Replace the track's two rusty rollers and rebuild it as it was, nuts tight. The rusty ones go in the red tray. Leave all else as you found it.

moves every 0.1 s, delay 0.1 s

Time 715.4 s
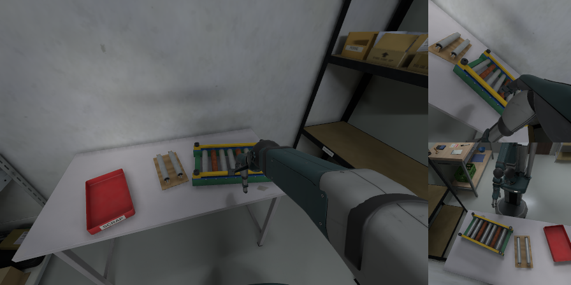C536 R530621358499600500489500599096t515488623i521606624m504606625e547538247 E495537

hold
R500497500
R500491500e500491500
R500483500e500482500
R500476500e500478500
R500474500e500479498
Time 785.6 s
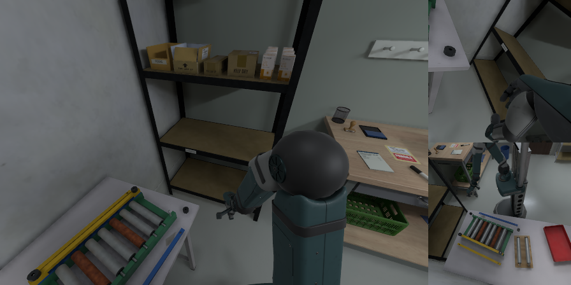C536 R520676357500600495480504598018t517523607i517570608m506544574e536543295 E495537

B500500415
B499500417
B500500419
B500500422
B500500426
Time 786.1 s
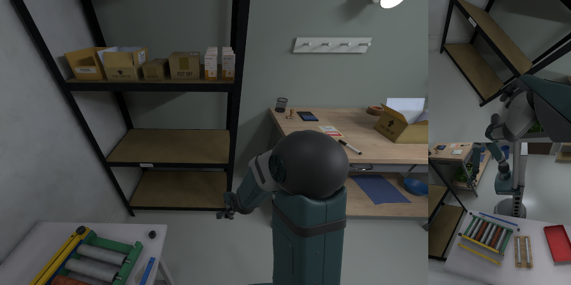C536 R520676357500600495480504598018t517523607i517570608m506544574e536543295 E495537

B500500430
B500500434
R500500501 B500500438
B500500443
B500500448
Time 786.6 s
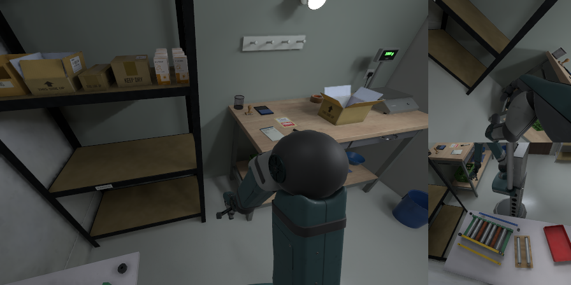C536 R519676357500600495480504598018t517523607i517570608m506544574e536543295 E495537

B500500454
B500500459
B500500465
R500500500 B500500471
B500500478
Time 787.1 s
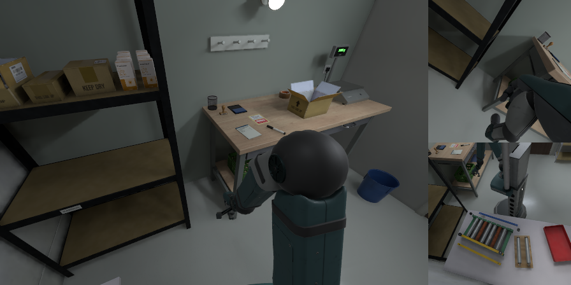C536 R519676357500600495480504598018t517523607i517570608m506544574e537543295 E495537

B500500484
R499500499 B500500491
hold
R500500500 B496500502
B489500506
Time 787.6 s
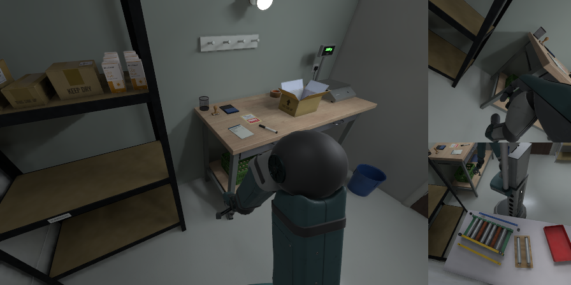C536 R519676357500600495479504598018t517523607i517570608m506544574e537543295 E495537

B481500510
B474500514
B467500518
B461500521
R500499499 B455499524
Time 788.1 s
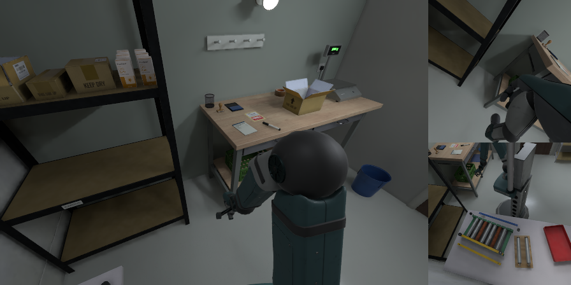C536 R519676357500600495479505598018t517524607i517570608m506544574e538543297 E495537

B449499527
B444499528
B440499529
B436498533
R499500500 B432498535
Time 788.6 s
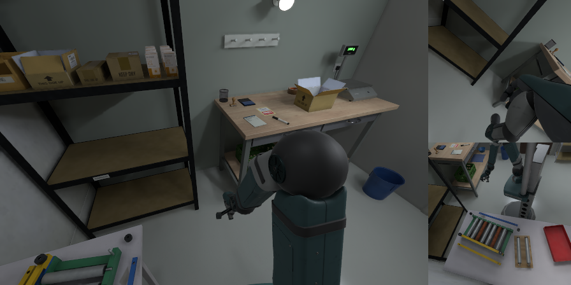C536 R519676357500600495479504598018t517523607i517570608m506544574e538543298 E495537

B429498535
B427498535
B426497537
B425497538
B426497536
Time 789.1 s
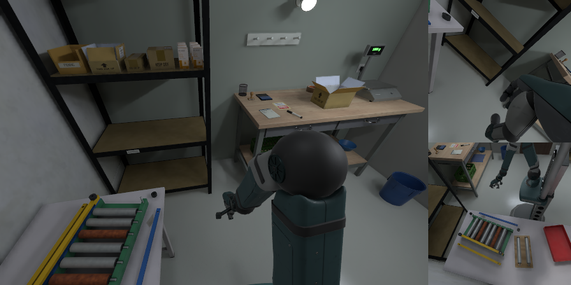C536 R519676357500600495479504598018t517523607i517570608m506544574e538543299 E495537

B427497535
B428498535
B430498533
B433498533
R500500500 B437498532
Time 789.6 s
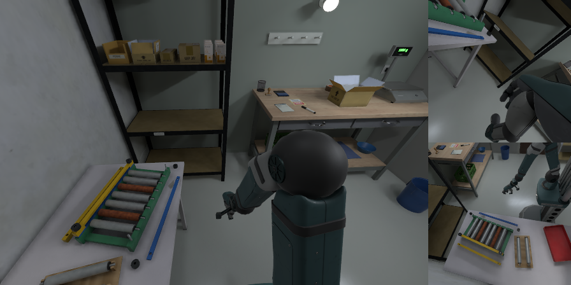C536 R519676357500600496479504598018t517523607i517570608m506544574e538543299 E495537

B441498529
B446498526
B451498523
B457499520
B463499517
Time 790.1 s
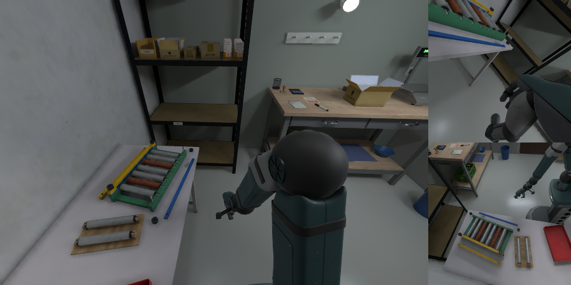C536 R519676357500600496479504598018t517523607i517570608m506544574e538543298 E495537

R501500501 B470499514
B477499511
B484499507
B491499504
hold
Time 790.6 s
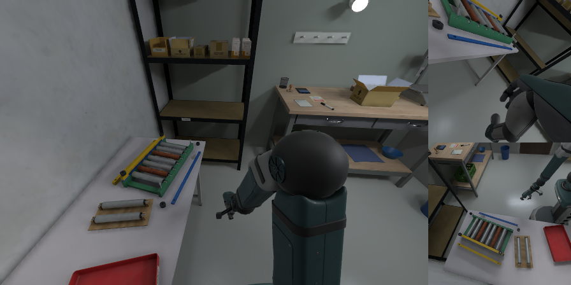C536 R519676357500600496479504598018t517523607i517570608m506544574e537543296 E495537

hold
hold
hold
B500500500
Rt500498503i499503505
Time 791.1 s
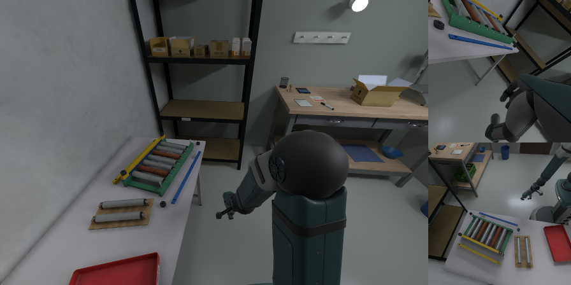C536 R519676357500600495479504598018t517523607i517570608m506544574e537543295 E495537

Rt501490512i498513513
Rt500478517i498526516
Rt499470512i499528509
Rt500476504i501516502
Rt498488500i501508499
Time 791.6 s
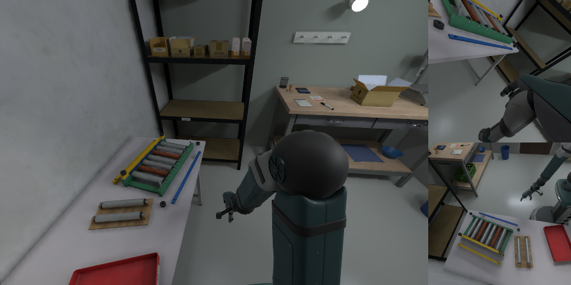C536 R519676357500600495479504598061t517496624i514601625m506544574e537543295 E495537

Rt498495499
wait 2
R495499503500500501500t500504501i500496501
R488499507501500502500t500511501i500489501
R477498515501499504500t500515501i500486501
R467496521501499505500t500512500i500487500
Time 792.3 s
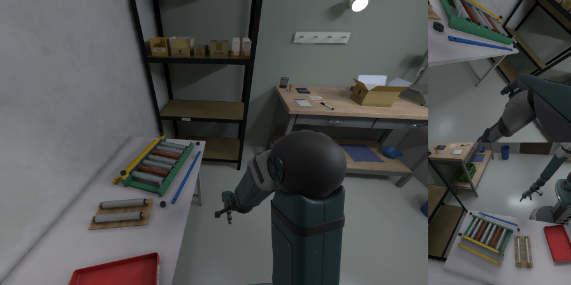C536 R517676359498600496479504598063t515494624i515599625m506544574e537543296 E495537

R459495525501500507500t500511500i500487500
R456495527502501508500t500512500i500487500
R454495528502501508500t500512500i500487500
R454495528501501508500t500510500i500489500
R454495527501502508500t500509500i500495500
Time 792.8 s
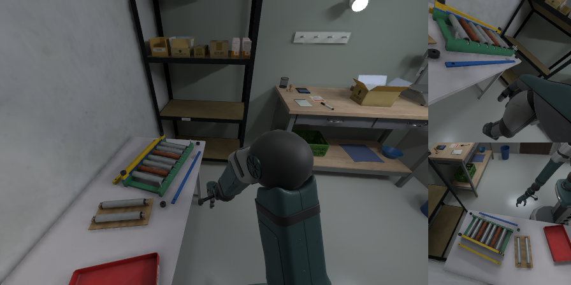C536 R496673372487599498480499598032t515514625i515577625m506544574e529547302 E495537

R454495527501502509500t500498500i500499500
R453495528501503509500t501506499i501491499m500500499
R454495528501503509500t500503500i500498500m501500500
R455495527500503509500t501512498i501491498m500500499
R455495527500503509500t499501500i499503500m500500501
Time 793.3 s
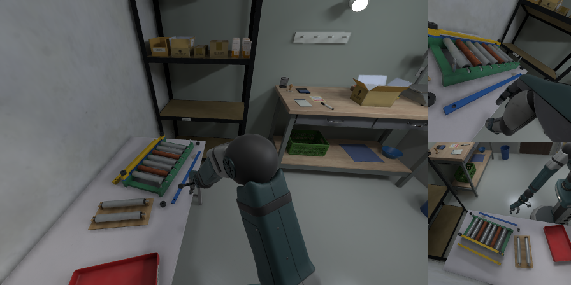C536 R471671386473596500484496599019t516522624i516568625m506544574e520554309 E495537

R455496528500503509500
R455496528500504509500i499505501
R455495528500504509500t500498500
R455495528500504509500t500499500
R455495528499504509500
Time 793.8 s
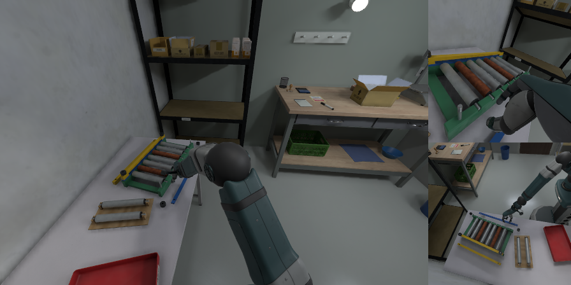C536 R447668401458591501491495600019t515523624i515571625m506544575e510565317 E495537

R456496529499504509500
R456496528499504509500
R458497527499504509500
R466502522499504508500
R476509516500503506500
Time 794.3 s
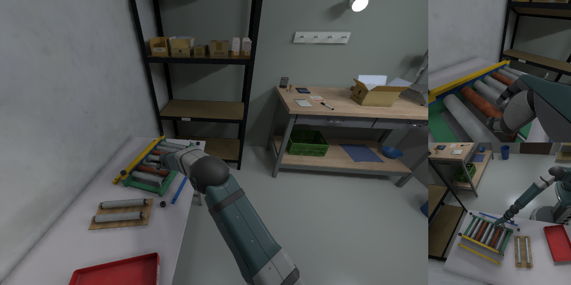C536 R422666415445583501499498600019t515523624i515571625m506544575e500582324 E495537

R487513510
R496513505500501502500
R500508501
hold
hold
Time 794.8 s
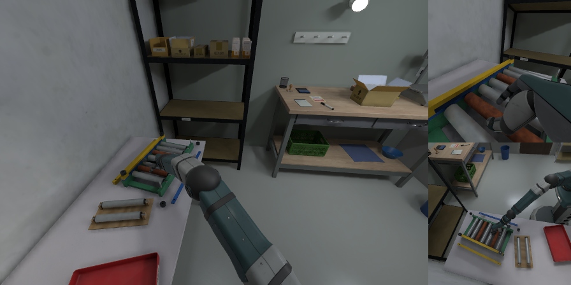C536 R415671420440580502502499600019t515523624i515571625m506544575e497592327 E495537

hold
hold
R500504501
R500508502
R501511502
R501511502501500500500
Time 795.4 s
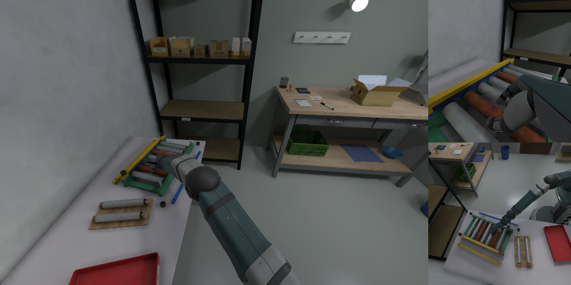C536 R415673420440580502502498600019t515523624i515571625m506544575e496593327 E495537

R501510502
R501509501
R500505501
R500502500
hold
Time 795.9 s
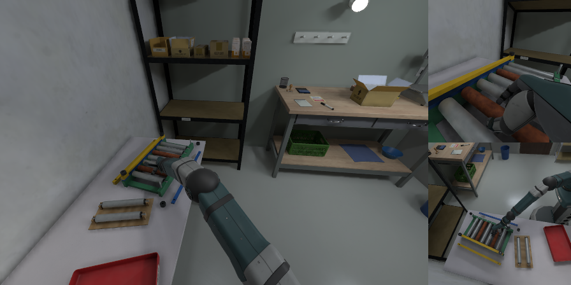C536 R415677421440580503502497600020t515522624i515570625m506544575e496597328 E495537

Ri499496500
hold
Ri500496500
Rt500511498i501493498m500500498
Rt502521495i503483495m500500497
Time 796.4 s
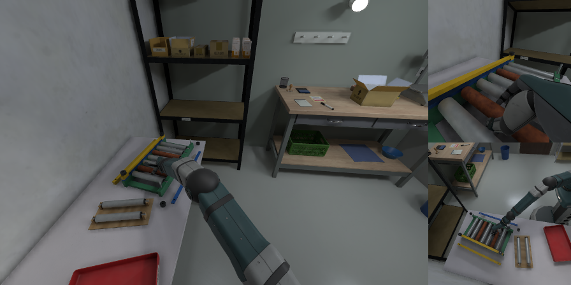C536 R415677421440580503502498600019t515522624i515567625m506543575e496597328 E495537

Rt501518496i502486496m500500497
Rt500514497i501489497m500500497
Rt500515496i502487496m500500497
Rt500518495i502485495m500500497
Rt500512497i502490497m500500497
Rt500515497i502488497m500500497
